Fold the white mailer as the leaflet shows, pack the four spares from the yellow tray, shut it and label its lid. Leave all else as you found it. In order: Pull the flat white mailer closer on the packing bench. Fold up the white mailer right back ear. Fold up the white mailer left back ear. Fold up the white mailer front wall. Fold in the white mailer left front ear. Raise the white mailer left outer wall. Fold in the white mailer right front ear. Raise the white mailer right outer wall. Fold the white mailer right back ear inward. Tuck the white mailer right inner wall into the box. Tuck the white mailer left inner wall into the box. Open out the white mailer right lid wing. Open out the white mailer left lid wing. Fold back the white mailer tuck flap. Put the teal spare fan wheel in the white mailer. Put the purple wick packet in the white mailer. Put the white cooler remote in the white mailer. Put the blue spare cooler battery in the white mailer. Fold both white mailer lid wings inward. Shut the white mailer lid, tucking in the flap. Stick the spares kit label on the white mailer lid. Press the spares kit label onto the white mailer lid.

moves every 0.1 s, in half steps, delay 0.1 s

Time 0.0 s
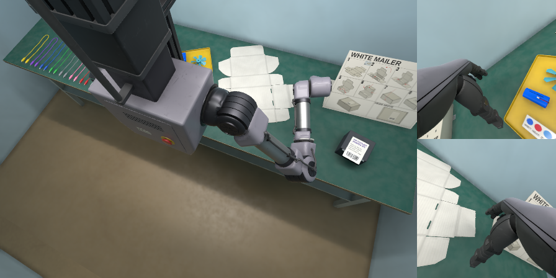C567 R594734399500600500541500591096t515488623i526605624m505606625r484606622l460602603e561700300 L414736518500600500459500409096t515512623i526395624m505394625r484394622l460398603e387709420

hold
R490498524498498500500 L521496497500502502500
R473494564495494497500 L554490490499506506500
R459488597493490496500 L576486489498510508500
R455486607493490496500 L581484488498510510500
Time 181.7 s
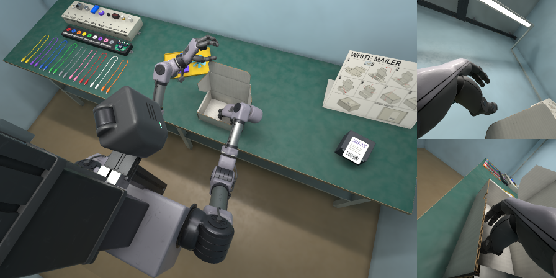C567 R497771388488598512418483555050t517515625i523579625m505580625r489540566l473538559e490735300 L490685428596523515480595476049t515485625i523421625m505420625r489460566l473462559e406728347

L513534499
Rt508496501 L499532496500500500500
L495518495
Rt507496500 Lt500503500
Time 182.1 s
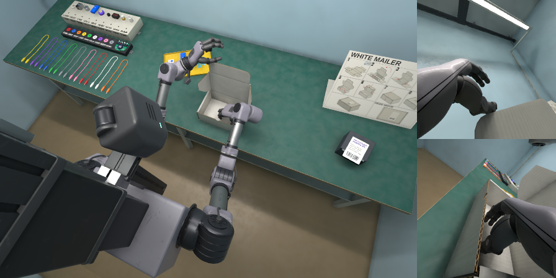C567 R497771388487598512418483555050t517515625i523579625m505580625r489540566l473538559e490735300 L493689429597520515483596478047t515483625i523421625m505420625r489460566l473462559e409726348

hold
Lt499505500
Rt506496501 L488510481500500500500t499506499
Rt506496501 L480512461t499507499
L475518449
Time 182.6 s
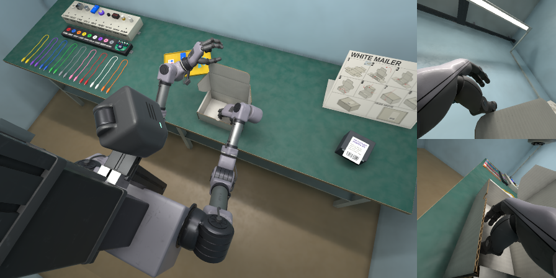C567 R497771388487598512418483555050t517514624i523579625m505580625r489540566l473538559e490735300 L492689427597520515483596479046t516481624i523421625m505420625r489460566l473462559e408727347

L473522449t499509500
Rt505496500 L478536460t499511500
L486552472t498513500
L487564475t497516500
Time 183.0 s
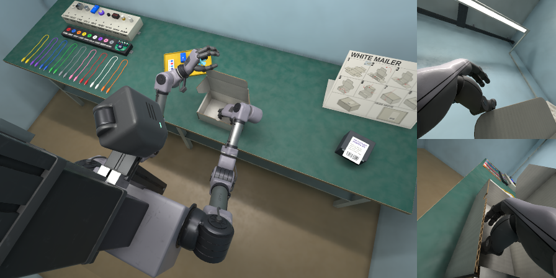C567 R497771388487598512418483555051t516514624i523579625m505580625r489540566l473538559e490735300 L488691419597520515483596479039t518475623i523421625m505420625r489460566l473462559e406734340

Rt505498501 L487572468t495523501
Rt504498501 L484560463t494521500
L481548465t496512499
L484548472t498505499
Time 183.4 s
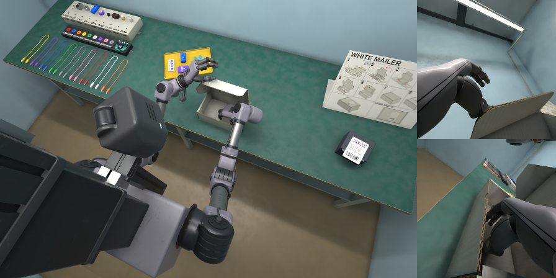C567 R497771388487599511418483555049t515516624i523579625m505580625r489540566l473538559e490735300 L486702414597521515483596478058t513494624i523421625m505420625r489460566l473462559e402740334

L485554476t501503500
L489560483t502504500
Rt506495502 L494560492t503503500
L500562502
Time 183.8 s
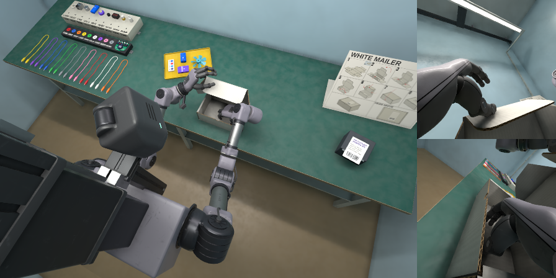C567 R497771388487599512418483555049t515515624i523579625m505580625r489540566l473538559e490735300 L484711410597520515484596479048t513484624i523421625m505420625r489460566l473462559e399743329

L504558511t501510500
L499510504t499511500
L491448486t498509500
L490406481
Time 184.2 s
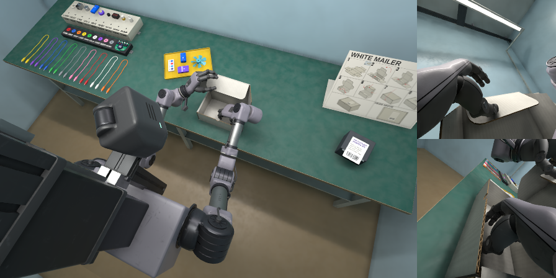C567 R497771388487599512418483555049t515515625i523579625m505580625r489540566l473538559e490735300 L485716412597520515484596479054t517490624i523421625m505420625r489460566l473462559e398743330

L494394490t498502500
R491528488 L498424500t498499501
Rt505495500 L498466498t499495501
Rt505495500 L497496495t500493500
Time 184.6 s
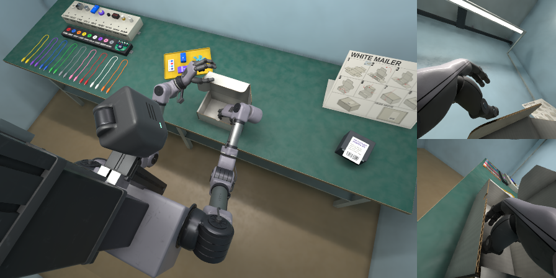C567 R497771388487599512418483555050t516515625i523579625m505580625r489540566l473538559e490735300 L484698411597520515483596479057t514493625i523421625m505420625r489460566l473462559e402742331

Lt501494500
hold
hold
R487518493502502511500 L472504489494498509500
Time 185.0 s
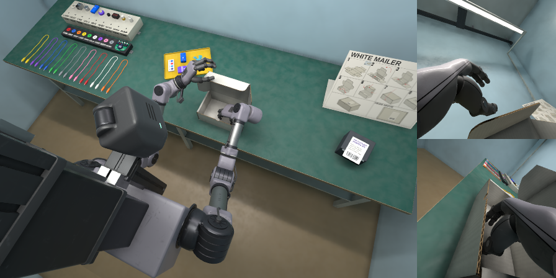C567 R497771388487599512418483555050t515514624i523579625m505580625r489540566l473538559e490735300 L484697411597520515483596479050t515486625i523421625m505420625r489460566l473462559e402741331

R483506502503504513500 L437500479485496521500
R481478504503506513500 L412498474479496530500
R485442501t504500501 L408496473478496532500
R499408496503506505500t498503500 L412496480479494530500
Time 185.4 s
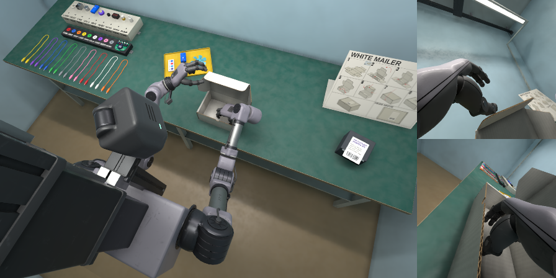C567 R494768388482598513421478557055t520510625i523579625m505580625r489540566l473538559e490735300 L471698406592537514469590468050t515486625i523421625m505420625r489460566l473462559e396744329

R510398484503508503500t496504500 L416498489479492528500
R515402469502510502500t496503499 L412506498480486526500
R522414460500508502500 L409512510482482523500
R540426452500508502500 L408516524485478519500
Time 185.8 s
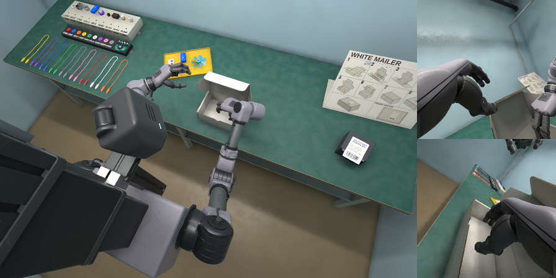C567 R496747384482597516424476561051t516514625i523579625m505580625r489540566l473538559e489735300 L452699405582556515456576452050t515486625i523421625m505420625r489460566l473462559e378744331

R556444445500506502500 L410522535486474515500
R567454440502506502500 L409524539489470514500
R573456435501506504500 L407526540489468514500
R572458437501506504500 L409524541489470514500
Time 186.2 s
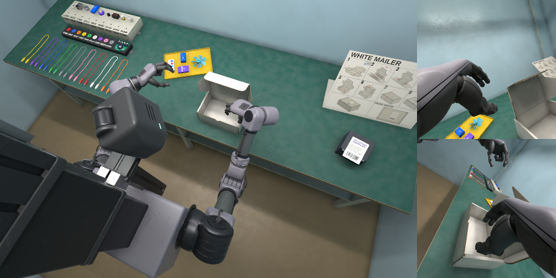C567 R508735373481597518428474564051t516514624i523579625m505580625r489540566l473538559e500738294 L432703412571567524459566437050t515486625i523421625m505420625r489460566l473462559e356739331

R572458437502506502500 L410524543488470516500
R572458437502504502500 L408526542488470516500
R573458435502504502500 L408526542488470516500
R574458435501506504500 L408526542488468516500
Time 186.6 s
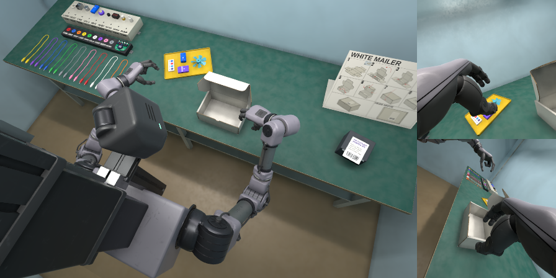C567 R523726359480596520431472567051t516514624i523579625m505580625r489540566l473538559e523737280 L412709421557576531467556424050t515486625i523421625m505420625r489460566l473462559e339730330

R574458435501506504500 L408524544488468516500
R572460437502506502500 L410524543489470514500
R572458438502506502500 L408524542488470516500
R551470456502504502500 L408526542488468516500
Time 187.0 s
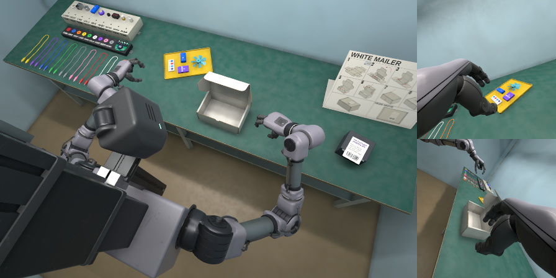C567 R538717346480595522435470569051t516514624i523579625m505580625r489540566l473538559e548726259 L392714430542584535480546413050t515486625i523421625m505420625r489460566l473462559e327721330

R525486479 L408526544488468516500
L407524546490468516500
L405524546490470516500
L408526544488470516500
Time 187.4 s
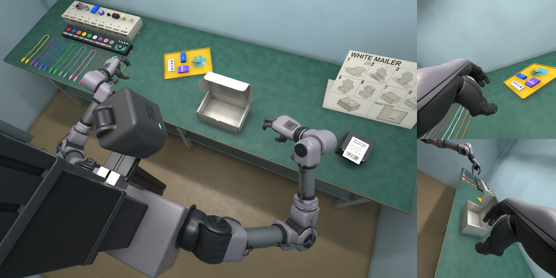C567 R543714342479595523436469570051t516514624i523579625m505580625r489540566l473538559e556717248 L372719440524590535496537407050t515486625i523421625m505420625r489460566l473462559e325717331

L410526543488470516500
L410526545488468516500
L410526545488468516500
L409528547488468516500
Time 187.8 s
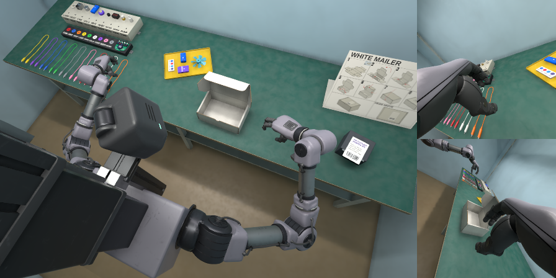C567 R543714342479595523436469570051t516514624i523579625m505580625r489540566l473538559e556717248 L352724448507595530513529405050t515486625i523421625m505420625r489460566l473462559e330718336

L409528547488470516500
L437520533491478512500
L474510515
hold
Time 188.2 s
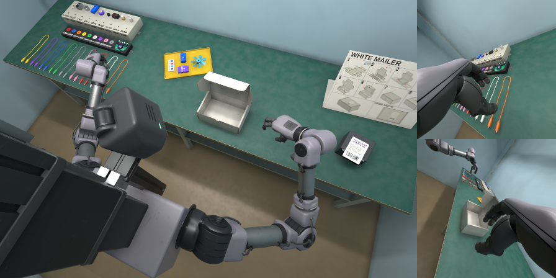C567 R543714342479595523436469570051t516514624i523579625m505580625r489540566l473538559e556717248 L336728456494597524528524407050t515486625i523421625m505420625r489460566l473462559e340718345

L502502500500500502500
hold
hold
hold
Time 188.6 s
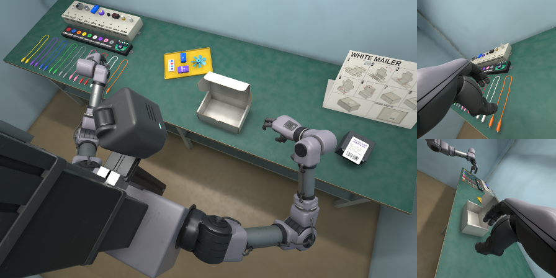C567 R543714342479595523436469570051t516514624i523579625m505580625r489540566l473538559e556717248 L336729456493597523528524407050t515486625i523421625m505420625r489460566l473462559e341718346

R500500500
R499498504 L503500503
hold
L502500502
hold
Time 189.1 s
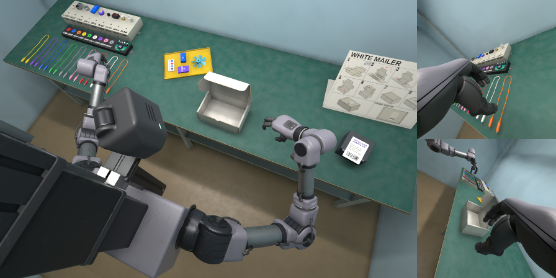C567 R543714342479595523436469570051t516514624i523579625m505580625r489540566l473538559e556718249 L336729456493597523528524407050t515486625i523421625m505420625r489460566l473462559e342718346

hold
hold
B499503495
B496509487
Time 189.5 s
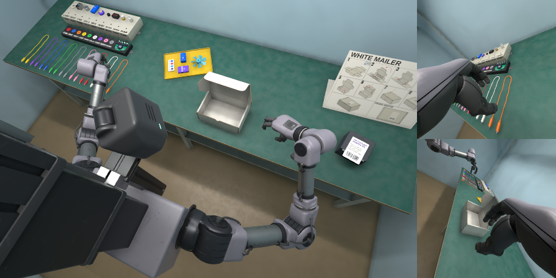C567 R543714342479595523436469570051t516514624i523579625m505580625r489540566l473538559e556718249 L336729457493597523528524407050t515486625i523421625m505420625r489460566l473462559e342718346

B494517475
B491525465
B489533454
B487539446
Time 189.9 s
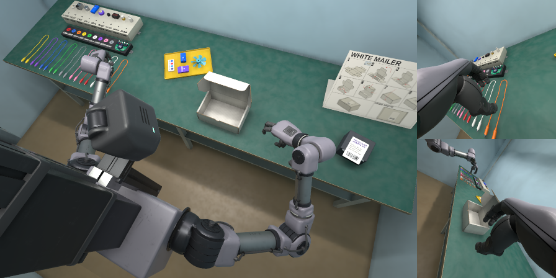C567 R542714335481595524440469574051t516514624i523579625m505580625r489540566l473538559e549718241 L343729462495597524522524405050t515486625i523421625m505420625r489460566l473462559e341718352

B486544438
B485549431
B484553425
R500502502 B484556422
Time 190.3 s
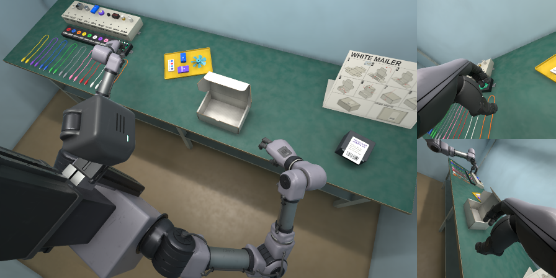C567 R535714317485595527454469583051t516514624i523579625m505580625r489540566l473538559e525718223 L361729477499597524505524403050t515486625i523421625m505420625r489460566l473462559e341718369

B483559418
B483559417
B482559416
B483558419
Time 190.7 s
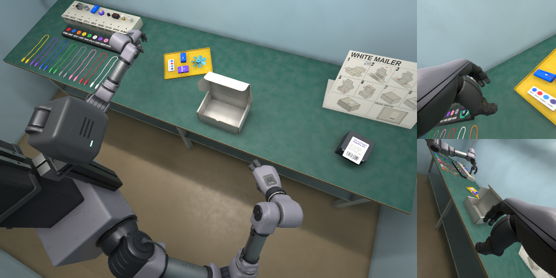C567 R521714295492595530475469592051t516514624i523579625m505580625r489540566l473538559e490718206 L389729491504597524482524405050t515486625i523421625m505420625r489460566l473462559e344718391

B484556422
R500500502 B485552428
B485547434
B486542440
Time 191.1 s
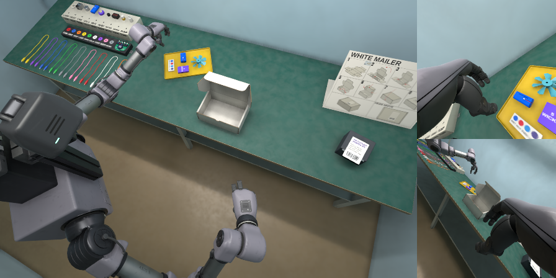C567 R503714277499595531497469595051t516514624i523579625m505580625r489540566l473538559e452718198 L419729499509597522461524411050t515486625i523421625m505420625r489460566l473462559e353718411

B488536448
B491530458
B493523467
B495516478
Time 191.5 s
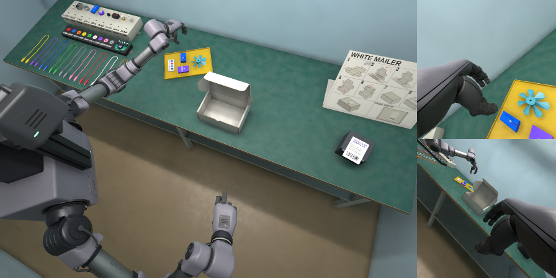C567 R489714267504595531512469594051t516514624i523579625m505580625r489540566l473538559e426718197 L441729499513597520447524419050t515486625i523421625m505420625r489460566l473462559e361718423

B497508489
hold
hold
L500506498m500501500
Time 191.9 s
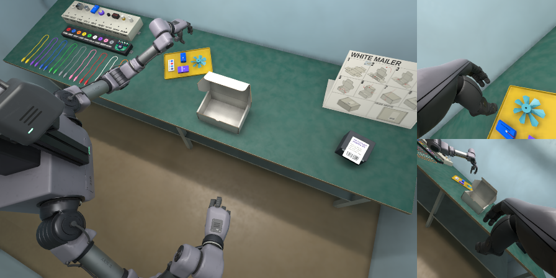C567 R485714265505595530516469594051t516514624i523579625m505580625r489540566l473538559e419718198 L447729499514597520444524421050t515486625i523421625m505420625r489460566l473462559e364718426

L500532500
L500560498t501491499i500504500m500504499r500500499l500500499
L501578496t500499500i500501500m500501500l500500501
L501572496t500495499i500503499m500503499l500501500
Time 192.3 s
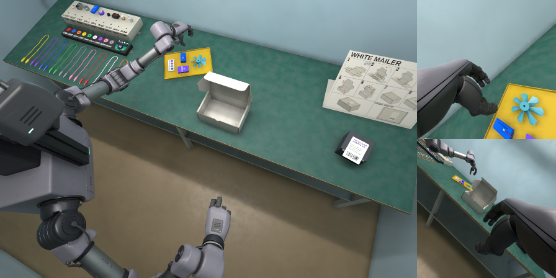C567 R485714265505595530515469594051t516514624i523579625m505580625r489540566l473538559e419718198 L447735499514597520444524421047t515484625i523422625m505422625r489459566l473462559e363721425

L500546498t500502500i500499500m500500501l500500501
L500516500t500501500i500499500r500500501
Li500499500
hold
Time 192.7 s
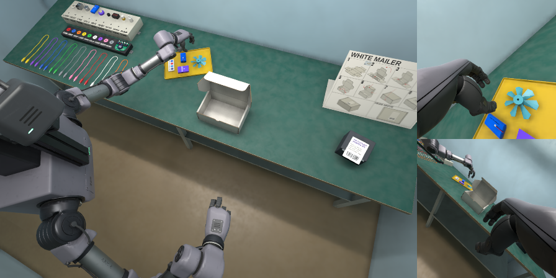C567 R485714265505595530515469594051t516514624i523579625m505580625r489540566l473538559e419718198 L447745498514597520444524421044t515482624i523423625m505423626r489460566l473462560e362724422

L500500500
hold
L502498502
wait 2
L500500502
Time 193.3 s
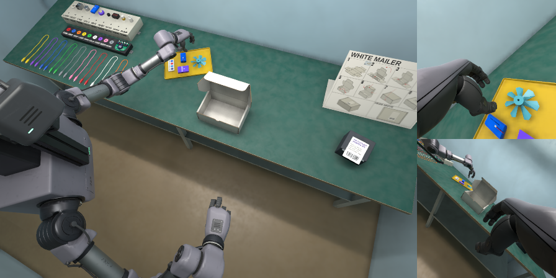C567 R485714265505595530515469594051t516514624i523579625m505580625r489540566l473538559e419718198 L447745499514597520444524421045t515483624i523423625m505423626r489459566l473462560e363724422

hold
hold
B504501499
B516502499
B529503499
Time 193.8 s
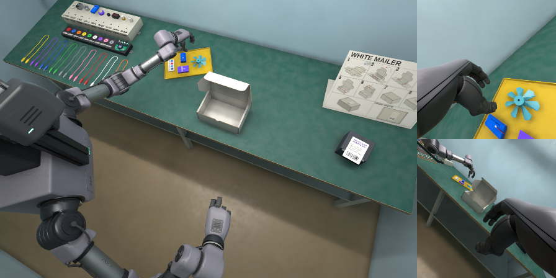C567 R485714265505595530515469594051t516514624i523579625m505580625r489540566l473538559e419718198 L447745499514597520444524421045t515483624i523423625m505423626r489460566l473462560e363724423

B535503499
B528502499
hold
hold
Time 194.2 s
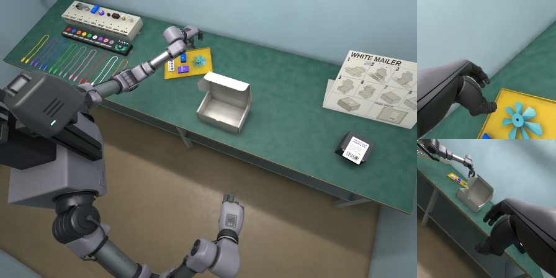C567 R497713270505595530516469594051t516514624i523579625m505580625r489540566l473538559e431718202 L461744503514597520444525421045t515483624i523423625m505423626r489459566l473462560e375724427

hold
hold
hold
hold
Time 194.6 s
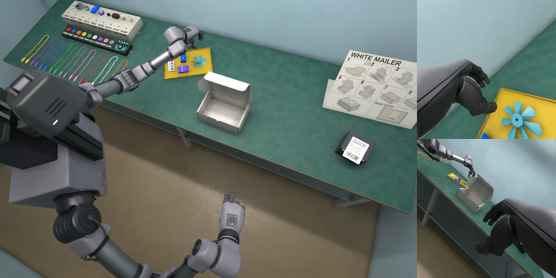C567 R497714269505595530516469594051t516514624i523579625m505580625r489540566l473538559e431718202 L460745503514597520444524421045t515483624i523423625m505423626r489459566l473462560e375724427

hold
L486500491500488500500
L473500484500474500500
L466502478500468500500
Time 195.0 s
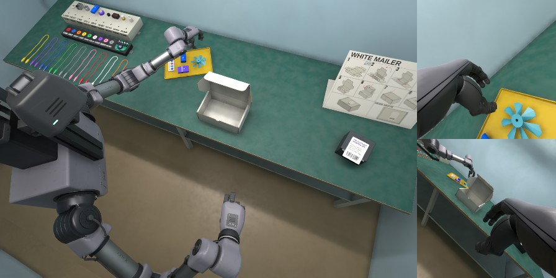C567 R497714269505595530516469594051t516514624i523579625m505580625r489540566l473538559e431718202 L459744502514597520446524419045t515483624i523423625m505423626r489459566l473462560e375724427

L466500478500470500500
L466498480500470500500
L466500480500470500500
L468502478500468502500
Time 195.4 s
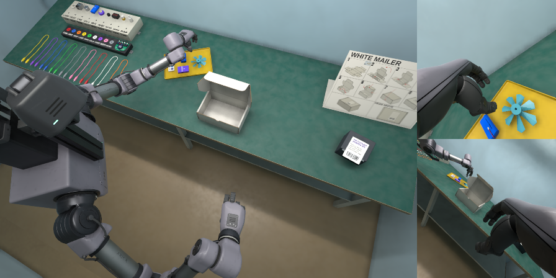C567 R497714269505595530516469594051t516514624i523579625m505580625r489540566l473538559e431718202 L452744498509597523465525409045t515483624i523423625m505423626r489459566l473462560e371728425

L470502481500472502500
L482500488500482500500
L493500496
hold
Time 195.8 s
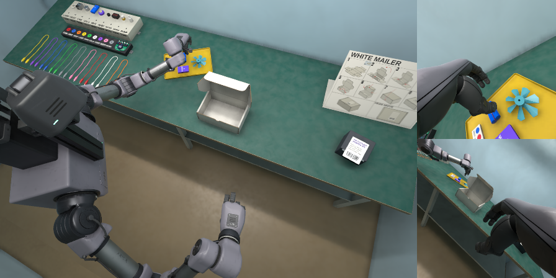C567 R497714269505595530516469594051t516514624i523579625m505580625r489540566l473538559e431718202 L446745494505597524483525405045t515483624i523423625m505423626r489459566l473462560e370730422

hold
L524532503485500503500
L548564507472500506500
L558576505468500507500
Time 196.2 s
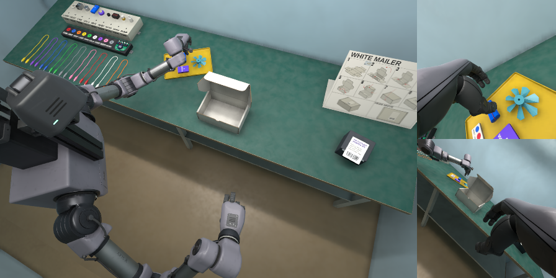C567 R497714269505595530516469594051t516514624i523579625m505580625r489540566l473538559e431718202 L447747494504598520483521404045t515483624i523423625m505423626r489459566l473462560e373730421

L552576504470500505500
L530570503483500502500
L514564503494500501500
L502552500
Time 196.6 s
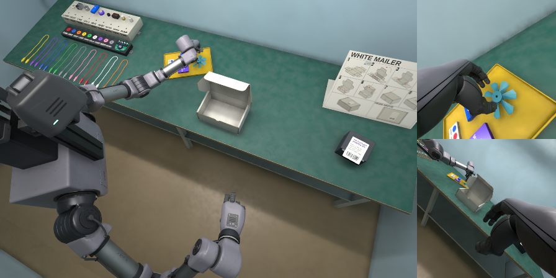C567 R497714269505595530516469594051t516514624i523579625m505580625r489540566l473538559e431718202 L457762495500600501483501401045t515483624i523423625m505423626r489459566l473462560e390726418

L500538500500500500500
L500518500
hold
Li500500501
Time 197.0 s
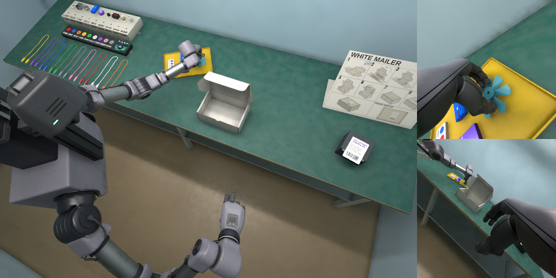C567 R497714269505595530516469594051t516514624i523579625m505580625r489540566l473538559e431718202 L457771495500600500483500401044t515483624i523423625m505423626r489459566l473462560e391727416

Lm500500499
Lt500498500m500503499
Lt500495500i500504500m500505500
Li499506500
L498504500t500495500m500505500
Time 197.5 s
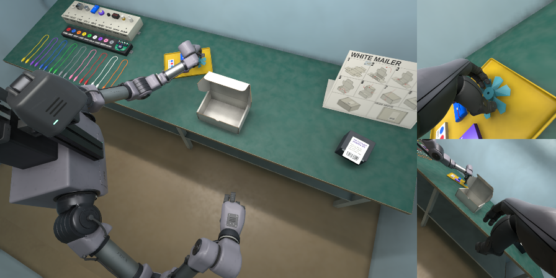C567 R497714269505595530516469594051t516514624i523579625m505580625r489540566l473538559e431718202 L457770495500600501483501401041t515481624i523424626m505426625r489459566l473462560e391727416

Lt500496500i499506500m500505500
Lt500496500i499507500m500505500
Lt500495500m500505500
Lt500501500i499508499m500505500
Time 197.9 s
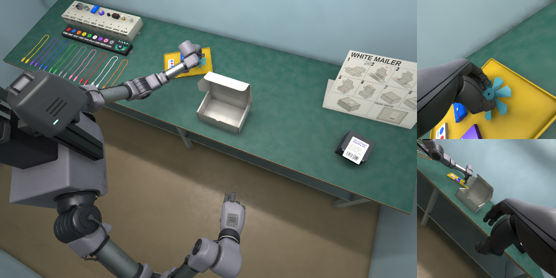C567 R497714269505595530516469594051t516514624i523579625m505580625r489540566l473538559e431718202 L458770495500600501483501401032t515477625i523429626m505432625r489459566l473462560e391727416

Lt500501500i499509499m500505500
Lm500505500
Li499506500m500505500
Li500501500m500502500
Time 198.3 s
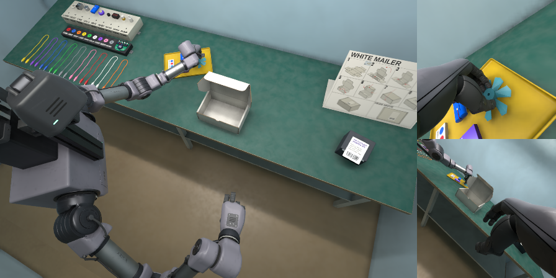C567 R497714269505595530516469594051t516514624i523579625m505580625r489540566l473538559e431718202 L457770495500600501483501401026t515478625i522437626m505438625r489459566l473462560e391727416

L498504498t501491498i500502499m500501499r500500499l500500499
Lt501485497i500504498m500503498r500500497l500500497
Lt501482496i499507498m500505497
Lm500506498r500500497
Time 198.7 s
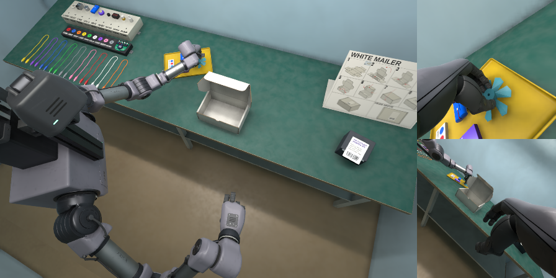C567 R497714269505595530516469594051t516514624i523579625m505580625r489540566l473538559e431718202 L457771495500600501483501401023t515477624i522438625m505439625r489459565l473462559e391727416

Li499508498m500507498r500500497l500500498
Ll500500498
Lr500500497l500500498
Lr500500497l500500498
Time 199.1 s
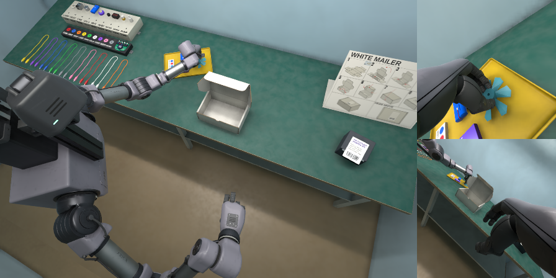C567 R497714269505595530516469594051t516514624i523579625m505580625r489540566l473538559e431718202 L457771495500600500483500401022t514476624i522439625m505439625r489459561l473462556e391727416

hold
Lr500499497l500499498
L498500500
L498480500
